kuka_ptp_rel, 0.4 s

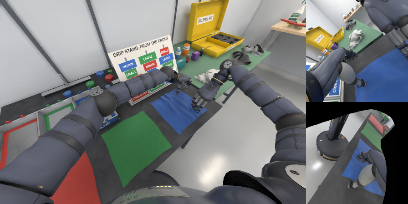R joints 49 58 -42 87 106 -105 -94, 450 -340 40, 0 0 -100, -51 86 0, 85, tips 14 -3 125, 21 97 126, 4 97 125, -13 98 121, -28 97 106. L joints 76 -13 -85 48 76 -36 -2, 600 -272 42, 11 -22 -97, -45 86 -25, 85, tips 15 4 125, 21 -97 125, 4 -97 125, -12 -97 121, -27 -96 107. Torso joints 641. Base. Head -8 50. Camera 126 -11 508, 64 -9 -77, -14 -99 0

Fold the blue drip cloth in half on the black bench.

R: PTP_REL {A1 -0.91, A2 -0.05, A3 0.18, A4 3.30, A5 0.31, A6 1.57, A7 2.98}
R: GRIP(85.0)
L: PTP_REL {A1 1.45, A2 2.44, A3 -0.99, A4 4.34, A5 -0.92, A6 -4.73, A7 3.60}
L: GRIP(85.7)
L: SET_little({little_x -0.6, little_y -1.2, little_z -0.6})
